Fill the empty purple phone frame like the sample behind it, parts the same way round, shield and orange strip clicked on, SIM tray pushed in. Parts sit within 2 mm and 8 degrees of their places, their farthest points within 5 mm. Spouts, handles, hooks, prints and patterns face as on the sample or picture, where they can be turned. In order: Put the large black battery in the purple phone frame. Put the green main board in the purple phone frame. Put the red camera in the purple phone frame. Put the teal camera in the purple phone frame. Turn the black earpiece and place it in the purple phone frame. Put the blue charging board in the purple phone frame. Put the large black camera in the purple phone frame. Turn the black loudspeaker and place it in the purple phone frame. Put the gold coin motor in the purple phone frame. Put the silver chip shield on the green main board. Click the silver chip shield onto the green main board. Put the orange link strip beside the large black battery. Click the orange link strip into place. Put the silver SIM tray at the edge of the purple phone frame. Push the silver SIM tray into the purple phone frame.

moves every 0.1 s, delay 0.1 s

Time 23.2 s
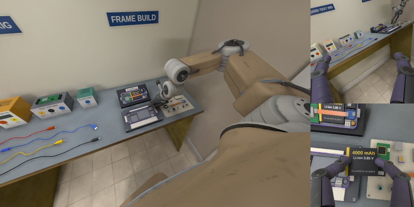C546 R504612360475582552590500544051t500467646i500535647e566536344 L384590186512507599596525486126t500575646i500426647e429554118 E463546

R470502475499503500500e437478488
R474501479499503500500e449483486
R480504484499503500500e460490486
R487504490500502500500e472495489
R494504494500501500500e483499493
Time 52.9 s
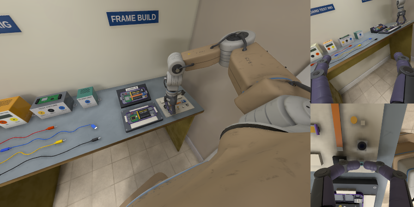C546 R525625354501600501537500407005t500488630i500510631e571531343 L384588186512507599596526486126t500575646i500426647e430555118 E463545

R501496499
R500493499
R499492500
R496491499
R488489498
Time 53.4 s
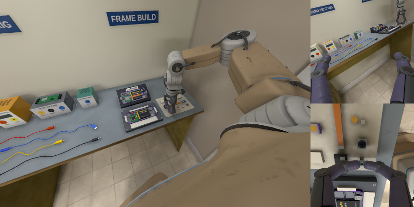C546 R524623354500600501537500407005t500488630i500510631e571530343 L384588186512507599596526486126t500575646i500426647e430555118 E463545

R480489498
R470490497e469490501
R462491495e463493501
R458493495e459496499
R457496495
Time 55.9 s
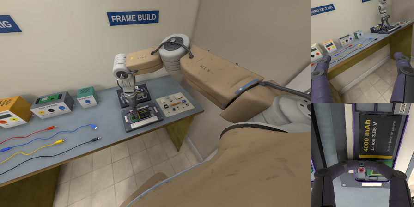C546 R472622349501600501538500407005t500488630i500510631e520532333 L384588186512507599596526486126t500575646i500426647e430555118 E463545

R502499500
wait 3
Rt500501499i500497498
Rt500499500i500499500
Rt500498500i500502500
Rt500496500i500504500
Rt500498500i500505500
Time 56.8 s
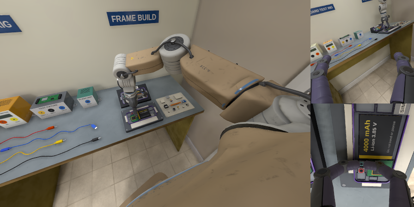C546 R473623349501600501538500407006t500487630i500510631e520532334 L384588186512507599596526486126t500575646i500426647e430555118 E463545

hold
hold
hold
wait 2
R501496500
R502493500500499500500t500496500i500504500
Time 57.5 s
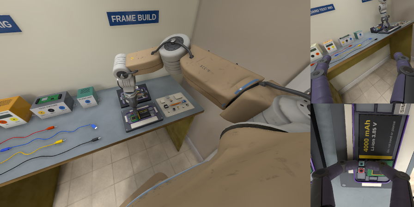C546 R473622349501600501538500407013t500485630i500514631e520532334 L384588186512507599596526486126t500575646i500426647e430555118 E463545

R505492500500495500500
R509493501500491500500i500503499
R517493504500486500500
R526494506500483500500
R535494508500481500500
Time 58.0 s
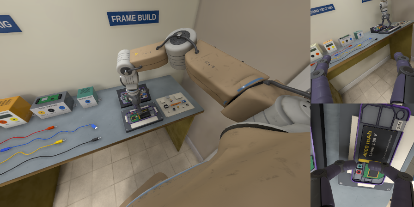C546 R478619350501600501553501415020t500481630i500518630e524529336 L385588186513507599596526486126t500575646i500426647e431555118 E463545

R541494510500481500500
R545496510499481500500e541489511
R546497511499482500500e540490508
R547497512500482500500
R548498511500481500500
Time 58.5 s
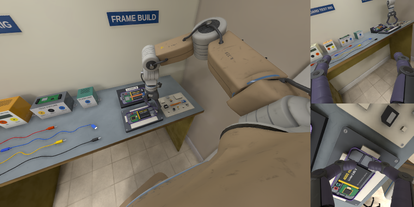C546 R501617356500600501579501439020t500481630i500518630e545524342 L384588186513507599596526486126t500575646i500426647e430555118 E463545

R547499511500481499500e540502502
R548500512500481499500e541505500
R548500512499481500500
R548500511500481500500
R547501511500481499500
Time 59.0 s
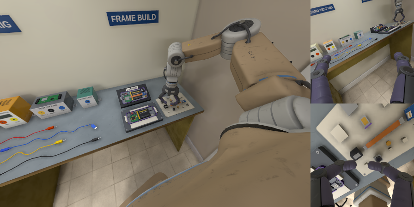C546 R526617362499600500596501471020t500481630i500518630e569524342 L384588185513507599596526486126t500575646i500426647e430554117 E463545

R546503511500481499500e532510493
R545503511500481500500
R544504510500481500500
R536505508500481499500
R527506506500481499500e514510495
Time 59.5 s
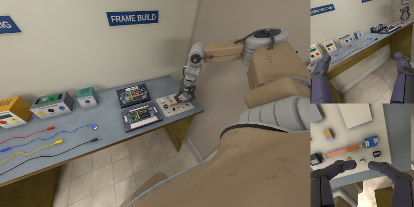C546 R550620368499600500600501507020t500481630i500518630e588528338 L384588186513507599596526486126t500575646i500426647e429555118 E463545

R518506504501485500500e510509496
R511506502501489500500
R505502501500494500500
R502500500500498499500
hold
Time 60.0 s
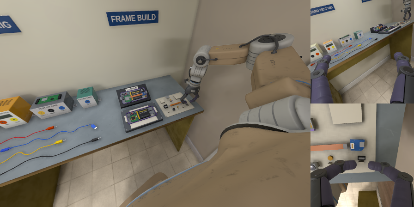C546 R557623370499600500596501528020t500481630i500518630e592531336 L384588186512507599596526486126t500575646i500426647e429555118 E463545

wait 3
R500499499
hold
R500498499
hold
hold
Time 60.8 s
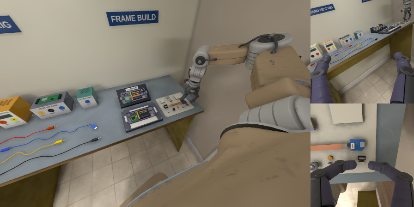C546 R557623370500600500596500528020t500481630i500518630e592531336 L384588186512507599596526486126t500575646i500426647e430555118 E463545

hold
R500501500
R500503501
R500506501
R500508500500501501500
R501507500
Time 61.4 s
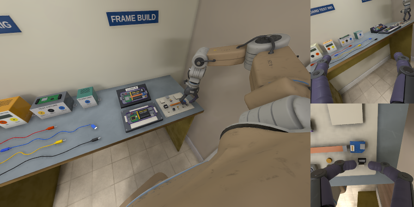C546 R557625370500600500596500528020t500481630i500518630e591532336 L384588186512507599596526486126t500575646i500426647e430555118 E463545

R501504500e502506500
Re501505500
hold
hold
R501499499t500507500i500495500
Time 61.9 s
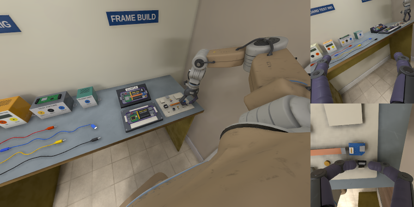C546 R557626370499600500596501527020t500481630i500518630e591533336 L384588186512507599596526486126t500575646i500426647e430555117 E463545

hold
Ri500495500
Rt500503500i500495500
Rt500500498i500497498
Rt500501498i500496497
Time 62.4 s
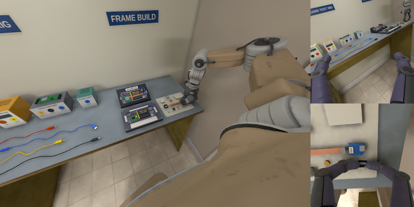C546 R557626370499600500596501527011t500487631i500515632e591533336 L384588186512507599596526486126t500575646i500426647e430555118 E463545

hold
Rt500503498i500495498
hold
hold
R500495499
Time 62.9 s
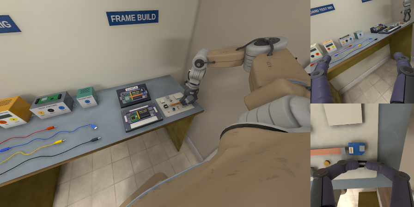C546 R557627370499600500596501527011t500486630i500514631e591533336 L384588186512507599596526486126t500575646i500426647e430555117 E463545

R500490499500501500500
R498489498500504500500
R494490497500508500500
R485489494500514500500
R475489491500517500500
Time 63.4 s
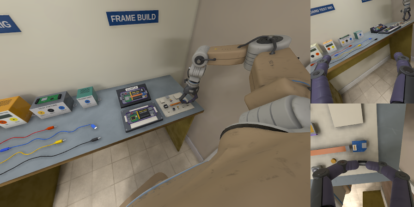C546 R555622370499600500598501518011t500486630i500514631e592532336 L384588186512507599596526486126t500575646i500426647e430555118 E463545

R466490487500518500500
R458491485500518500500
R453492483500519500500
R452494482500519500500
R450495481499519501500e460490508
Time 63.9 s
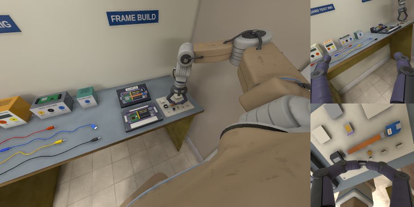C546 R533618362500600501599500483011t500486630i500514631e580530341 L384588186512507599596526486126t500575646i500426647e430555117 E463545

R451496482499518501500e459490506
R450496482500519501500e456495504
R451497482500519501500e455498501
R451498482500519501500e454498498
R451499482500519501500e452497494
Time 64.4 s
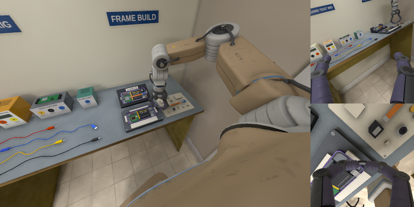C546 R505617352500600501587500450011t500486630i500514631e556526344 L384588186512507599596526486126t500575646i500426647e430555118 E463545

R451499482500519501500e451497490
R451500482500519500500e452503488
R454501483500518500500e454507485
R456502484501519501500
R463503486501519501500
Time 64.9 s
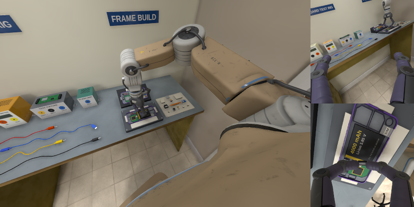C546 R478617343501600501564500423011t500486630i500514631e530527338 L384588186512507599596526486126t500575646i500426647e430555118 E463545

R471503489500518501500e470504483
R481504493500514501500e478501485
R489504496500510501500e487504491
R496502498500506501500e494505496
hold
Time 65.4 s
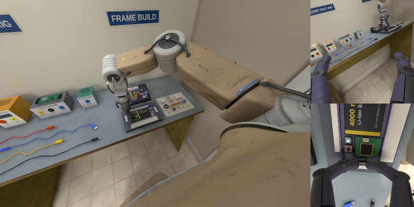C546 R465620338500600501540500409011t500486630i500514631e515530330 L385588186512507599596526486126t500575646i500426647e431555118 E463546

hold
hold
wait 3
R503498500
hold
hold
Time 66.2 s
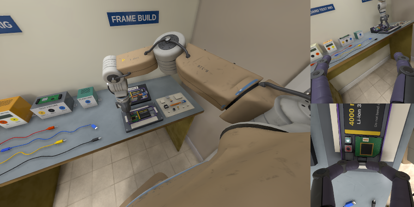C546 R466620338500600501540501408011t500486630i500514631e516530330 L384589186512507599596526486126t500575646i500426647e430555118 E463545

R501499500
hold
R501500500
R501501500
R501503500500501500500
R501505500
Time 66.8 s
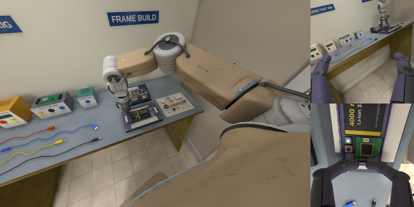C546 R465621339500600501540501408011t500486630i500514631e515531330 L384589186512507599596526486126t500575646i500426647e430555118 E463545

R501505500500501500500
R501503499
R502501499
Rt500503500i500494497
hold
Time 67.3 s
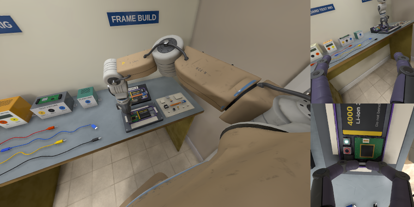C546 R465623338500600501539501408011t500486630i500514631e515532330 L384589186512507599596526486126t500575646i500426647e430555118 E463545

R501499500
R501499500
hold
Rt500501499i500497499
Rt500500499i500499500
Rt500498500i500502500
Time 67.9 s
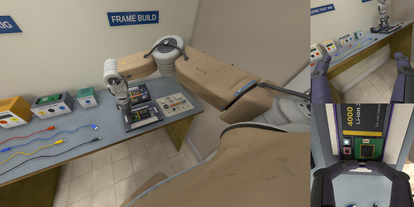C546 R465623339500600501538501408011t500486631i500514631e515532330 L384589186512507599596526486126t500575646i500426647e430555118 E463545

Rt500496500i500504500
hold
Ri500502500
Rt500500499
hold
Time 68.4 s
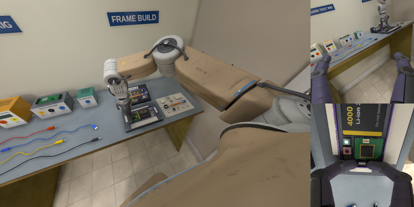C546 R465623339500600501538501408018t500482630i500517631e515532330 L384589186512507599596526486126t500575646i500426647e430555118 E463545

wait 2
R501496500
R502493500t500496500i500504500
R505492501
R510493503500501500500
R518493507
R526493511500501500500
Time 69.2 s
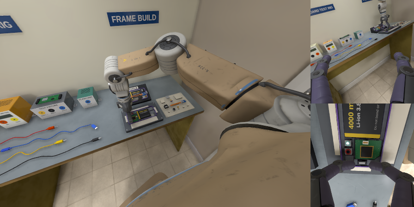C546 R467621339500600501538501407025t500479630i500520631e517531331 L385589186512507599596526486126t500575646i500426647e430555118 E463545

R535494514500502500500
R542495517
R547496519500501500500
R549497520500501500500
R549497521
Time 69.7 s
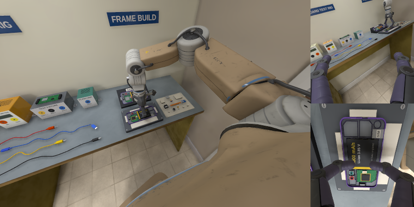C546 R486618348500600501536501407026t500478630i500521631e536528340 L384589186513507599596526486126t500575646i500426647e430555118 E463545

R548498520499501499500
R549498520499502499500
R549499520500502500500e540498501
R549500521e539498499
R548500521500501500500
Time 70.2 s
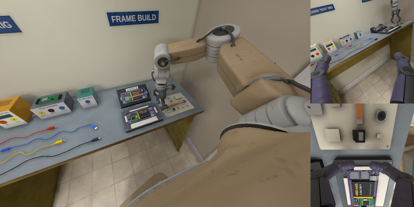C546 R513618359500600501533501406026t500478630i500521631e560527344 L384589186513507599596526486126t500575646i500426647e430555118 E463545

R548501521500502499500
R548502520500502499500
R547502519
R544503518500501500500
R537504515500502500500
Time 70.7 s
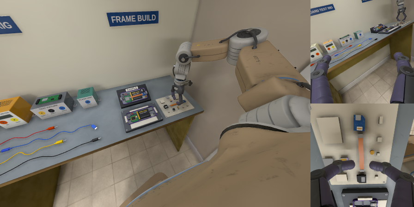C546 R539619370500600500531500405026t500478630i500521631e578529341 L384589186513507599596526486126t500575646i500426647e429555118 E463545

R528504512
R519505508501501499500
R511505504
R506503501
R502500500
